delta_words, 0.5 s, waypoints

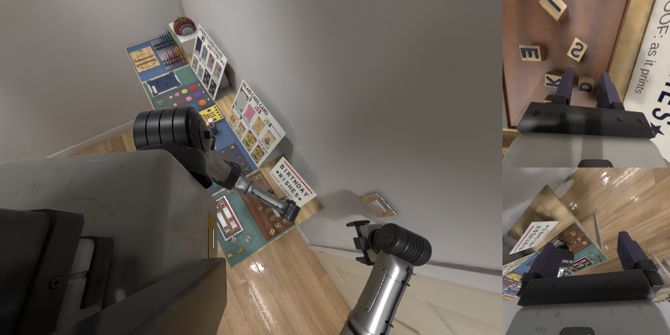R 355 607 -18, 0 100 0, 9 0 -100, 94. L 132 918 159, -23 91 35, 84 0 54, 39. Base. Head 85 68. Camera 1776, 0 93 38, 100 0 0

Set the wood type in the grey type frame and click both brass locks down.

R right 0 L up 1 close 20 B500500500
